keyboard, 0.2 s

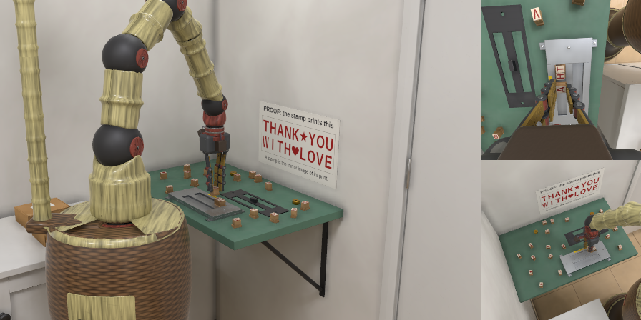R -81 649 1941, 0 100 0, -80 0 -60, 21. Camera 723, 0 28 96, 100 -1 0

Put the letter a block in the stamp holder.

> f9 x11
